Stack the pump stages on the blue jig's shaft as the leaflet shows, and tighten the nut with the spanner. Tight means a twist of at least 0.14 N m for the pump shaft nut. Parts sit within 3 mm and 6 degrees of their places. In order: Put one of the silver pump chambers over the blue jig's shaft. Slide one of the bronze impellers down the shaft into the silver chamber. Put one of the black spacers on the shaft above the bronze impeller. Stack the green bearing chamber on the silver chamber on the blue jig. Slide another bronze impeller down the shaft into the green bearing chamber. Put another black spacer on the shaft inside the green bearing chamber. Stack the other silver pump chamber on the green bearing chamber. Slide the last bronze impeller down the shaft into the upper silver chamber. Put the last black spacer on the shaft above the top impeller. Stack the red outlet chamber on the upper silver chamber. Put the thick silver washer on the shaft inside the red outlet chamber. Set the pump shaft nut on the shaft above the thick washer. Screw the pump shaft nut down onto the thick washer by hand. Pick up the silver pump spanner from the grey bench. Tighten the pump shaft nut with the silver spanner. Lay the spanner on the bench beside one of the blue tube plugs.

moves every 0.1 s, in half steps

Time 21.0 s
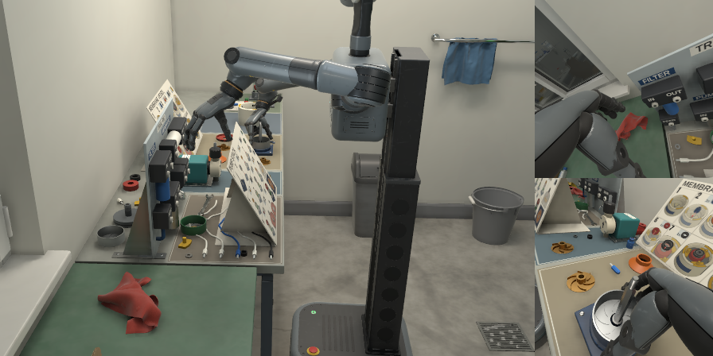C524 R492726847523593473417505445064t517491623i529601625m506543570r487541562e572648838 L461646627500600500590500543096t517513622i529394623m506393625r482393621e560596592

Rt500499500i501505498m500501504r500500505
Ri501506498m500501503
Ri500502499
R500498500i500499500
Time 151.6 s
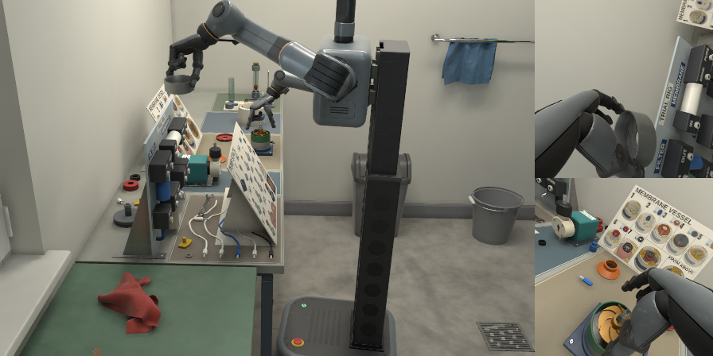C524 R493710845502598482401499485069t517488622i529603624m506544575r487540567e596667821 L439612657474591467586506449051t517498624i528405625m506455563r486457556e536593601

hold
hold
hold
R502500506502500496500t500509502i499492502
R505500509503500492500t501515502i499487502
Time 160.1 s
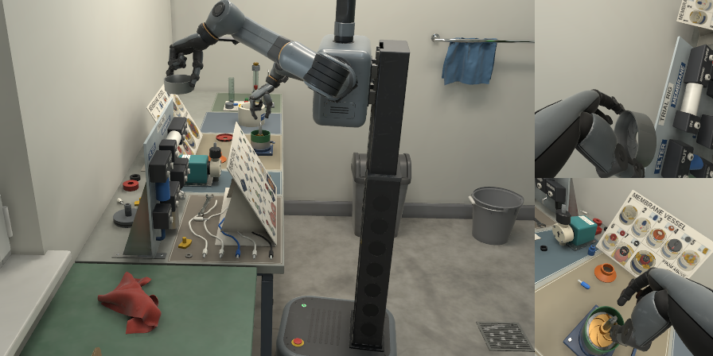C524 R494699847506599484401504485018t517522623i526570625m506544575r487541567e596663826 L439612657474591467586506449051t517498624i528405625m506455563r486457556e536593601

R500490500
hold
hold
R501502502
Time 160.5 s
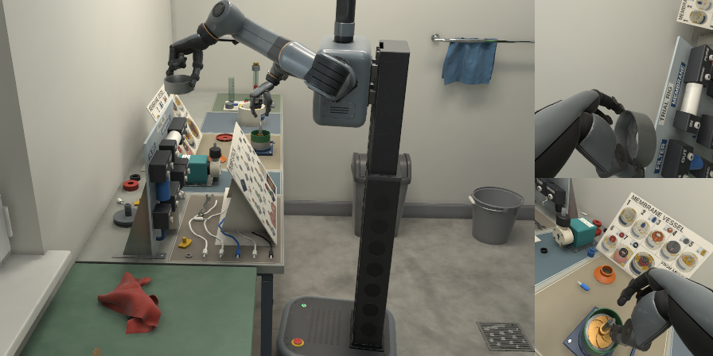C524 R494696847506599484401504485018t517522623i526570625m506544575r487541567e596662826 L439612657474591467586506449051t517498624i528405625m506455563r486457556e536593601

hold
Ri500501500
Rt500496501i501506501
Rt500486502i502517502
Rt500474500i502524501
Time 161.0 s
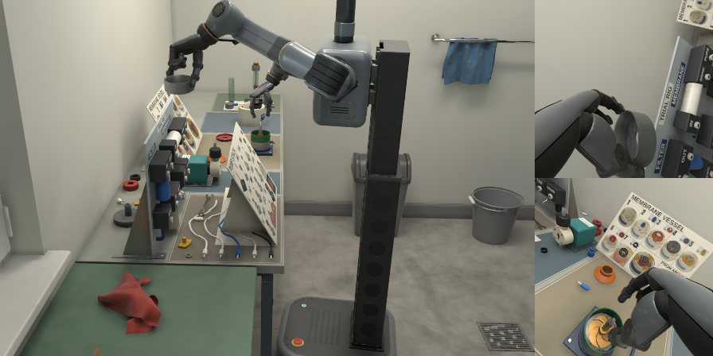C524 R494696847507599484401504485031t517514625i527581627m506544575r487541567e596662826 L439612657474591467586506449051t517498624i528405625m506455563r486457556e536593601

Rt500471498i503528498
Rt500477497
hold
Ri500503499
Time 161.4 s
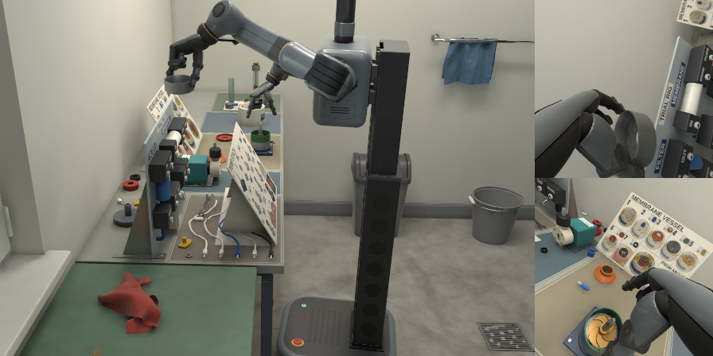C524 R494697847506599484401504485070t517487622i529605624m506544575r487541567e596662826 L439612657474591467586506449051t517498624i528405625m506455563r486457556e536593601

hold
hold
R497500497
R489500491
R476500481497500500500
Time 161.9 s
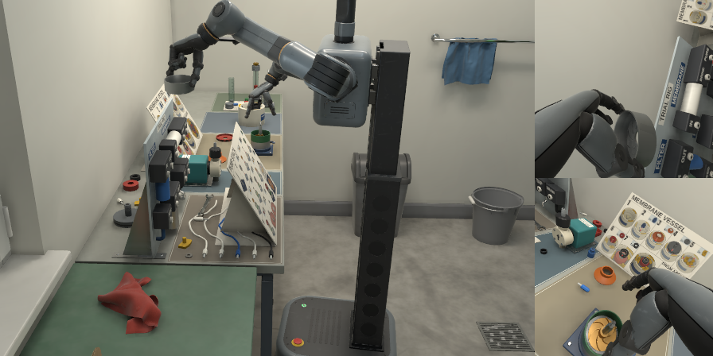C524 R492697845507598484401504485071t517487622i529605624m506544575r487541567e595663826 L439612657474591467586506449051t517498624i528405625m506455563r486457556e536593601

R462502472496500501500
R449500463496498501500
R438498451496498501500
R430496439494500502500e452508513
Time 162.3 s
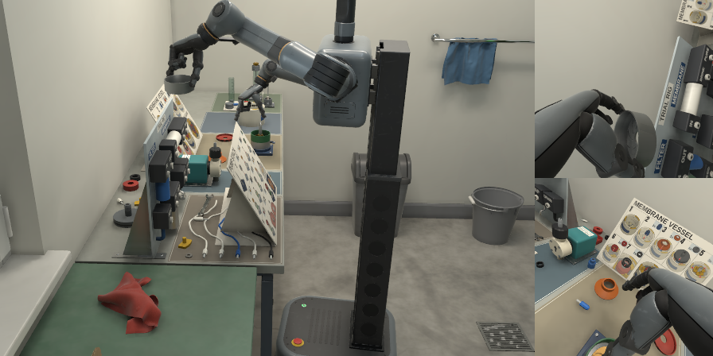C524 R480696836506598480401503484071t517487622i529605624m506544575r487541567e587664829 L439612657474591467586506449051t517498624i528405625m506455563r486457556e536593601

R424494428494500502500e447504515
R419490420494498502500e437504516
R416486411e431502515
R417484403497498503500e425496515
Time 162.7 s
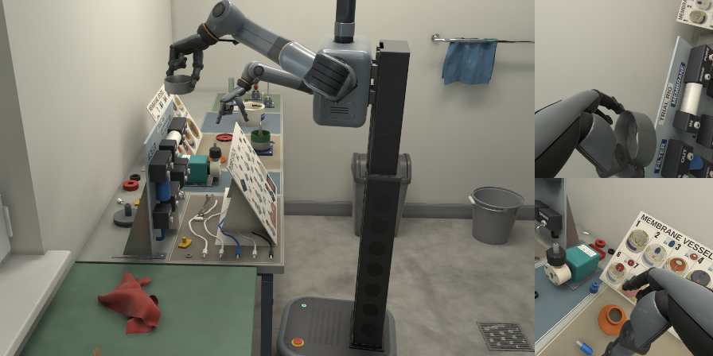C524 R462694817506597477401502483071t517487622i529605624m506544575r487541567e573665832 L439612657474591467586506449051t517498624i528405625m506455563r486457556e536593601

R419480396e421492513
R423476392498498504500e418486513
R429474386500498506500e417478512
R438474387502498506500e416472510
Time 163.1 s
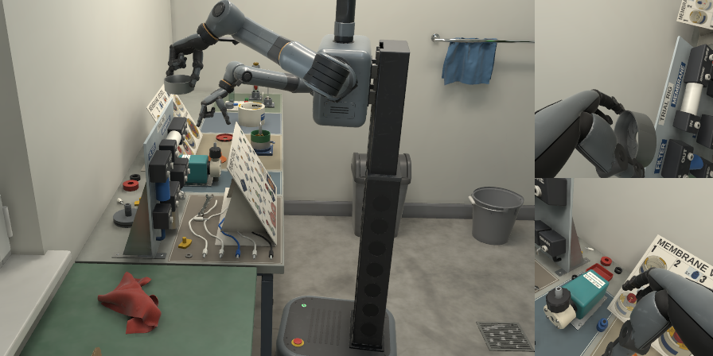C524 R448690796504597477402500481071t517487622i529605624m506544575r487541567e555662835 L439612657474591467586506449051t517498624i528405625m506455563r486457556e536593601

R445476392504498507500e417464509
R453478398504500507500e420458509
R462480405504500507500e423450506
R470484414507502508500e429446504
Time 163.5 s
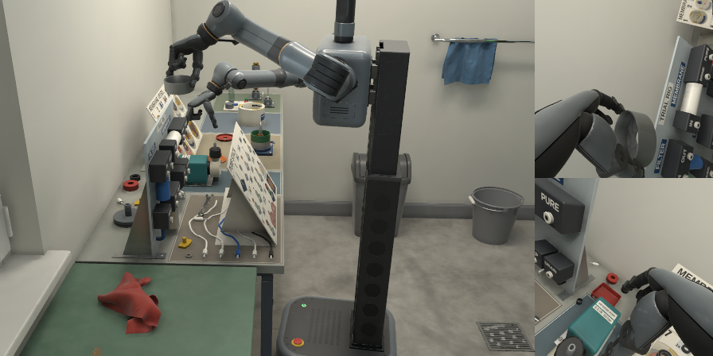C524 R436685772500598481402496481071t517487622i529605624m506544575r487541567e537653837 L439612657474591467586506449051t517498624i528405625m506455563r486457556e536593601

R475488429508502509500e433440503
R480492441506502510500e440436502
R483494454506504510500e448432501
R485494468508504512500e452430497
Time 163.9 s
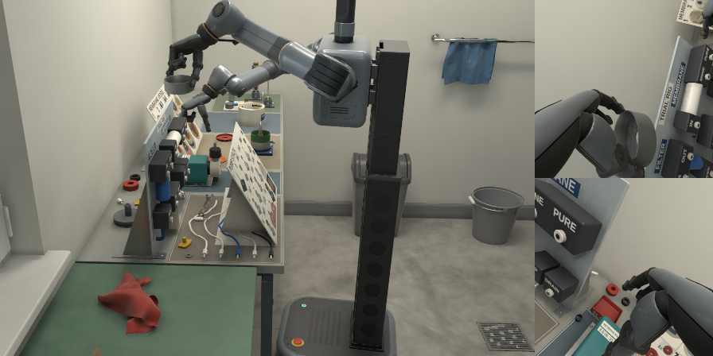C524 R431683760492599488402490483071t517487622i529605624m506544575r487541567e523639837 L439612657474591467586506449051t517498624i528405625m506455563r486457556e536593601

R487496482509504511500e460430497
R488498492506504510500e469432498
R489498502505506509500e476438497
R489498512505506509500e480438496
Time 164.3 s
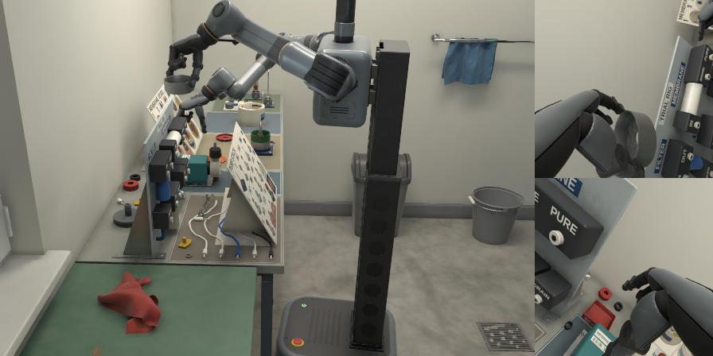C524 R428683759484598493402483487071t517487622i529605624m506544575r487541567e516624836 L439612657474591467586506449051t517498624i528405625m506455563r486457556e536593601

R489496518505506509500e487442498
R490494522504506507500e489446496
R493494522502506506500e493448498
R493492525502506506500e497458497
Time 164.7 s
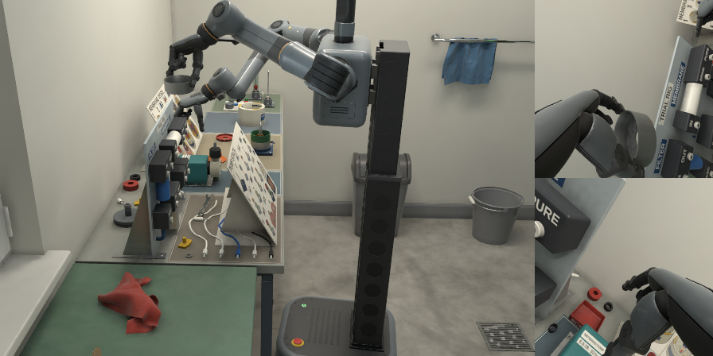C524 R426682763479598497403478490071t517487622i529605624m506544575r487541567e514612835 L439612657474591467586506449051t517498624i528405625m506455563r486457556e536593601

R494492524504506505500e499462498
R496494520503504503500e498470494
R496494517501502504500e500476497
R498496513500502503500e500484497
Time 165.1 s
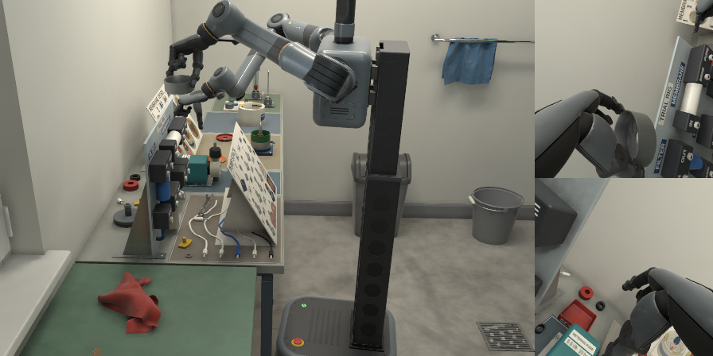C524 R425680768475597499403475493071t517487622i529605624m506544575r487541567e514605835 L439612657474591467586506449051t517498624i528405625m506455563r486457556e536593601

R498496510e500488500
hold
hold
hold
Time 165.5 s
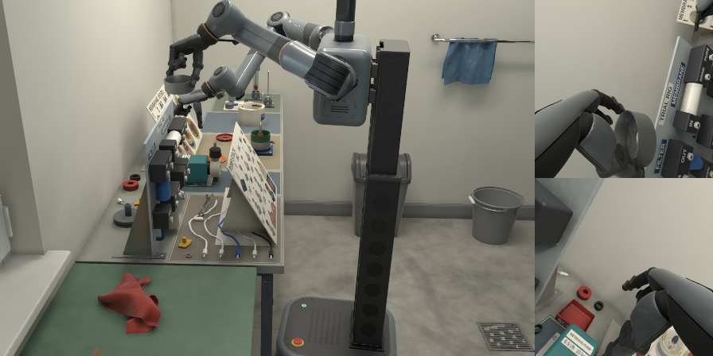C524 R424680769475597499403475494071t517487622i529605624m506544575r487541567e514604835 L439612657474591467586506449051t517498624i528405625m506455563r486457556e536592601

hold
R496506490t500502501i500498501
R490516480t500507502i499493501
R484530466t500511502i499489501
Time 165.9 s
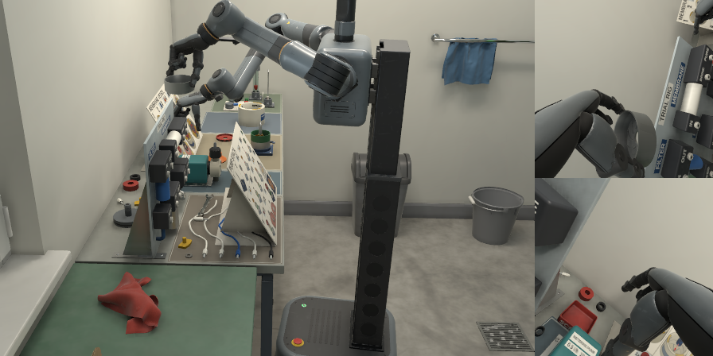C524 R423682767475597499403475494067t517489622i529602625m506544575r487541567e512605833 L439612657474591467586506449051t517498624i528405625m506455563r486457556e536592601

R479538455t500513501i499488500
R476542449503502500500t500510500i499489495
R476542449i499488489e458532452 Lt501476499
R479544455i499488485e467532457
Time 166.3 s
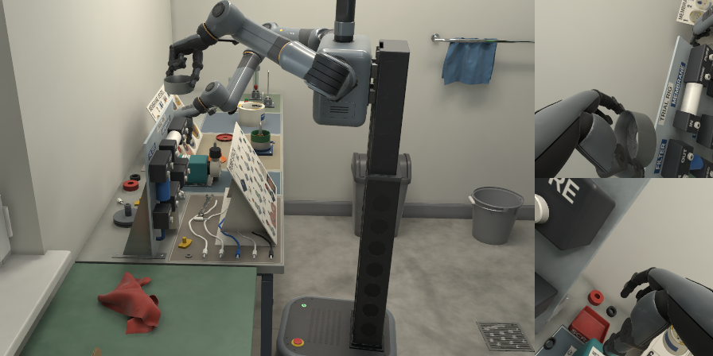C524 R418691756475597500403475494045t517503625i527585620m506544575r487541567e503613824 L438612657474591467586506449051t516498624i528405625m506455563r486457556e536593601

R485546462t500501496i499489488e475536463 Le500502500
R493548471t500506492i499490494e481538469
R498550480t501512485i500497499e489536478
R500544484t500511486i499495500e494536481 Lt504477499
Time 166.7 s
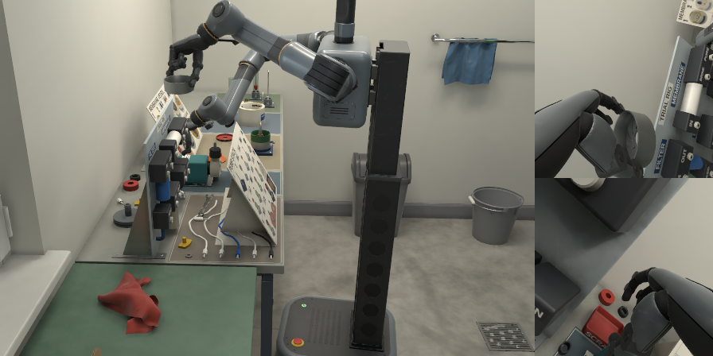C524 R415703749475597501403475494029t518513614i526573609m506544575r487541567e498621817 L439612657474591467586506449051t515498624i528405625m506455563r486457556e536593601

R504542486t500509491e497532484
R507540486t500507498i500499500e497528484
R507538486t500505499i499494498m500500499r500500499e498528486
R507532486t500501499i500499500m500501500r500499500e498526486
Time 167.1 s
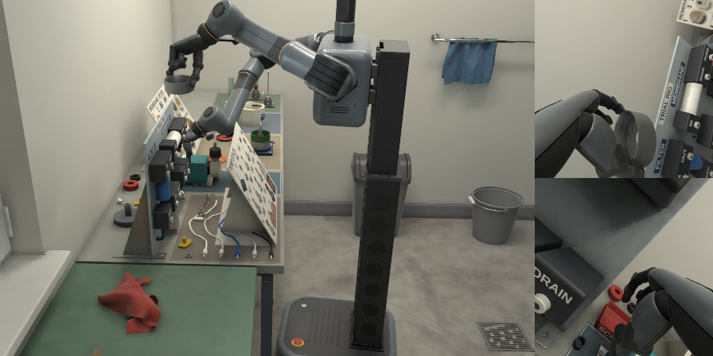C524 R416710746475597501403475494020t518520608i526570609m506544575r487541567e498627813 L439612657474591467586506449051t516498624i528405625m506455563r486457556e536593601

R505530488500504500500t500503499m500500501e497522484
R506530489501506502500t500505499i500497499m500500499r500500499
R506528489501506502500t500501500i500501500m500499500r500501500
R506528492503506500500t500501500m500500499
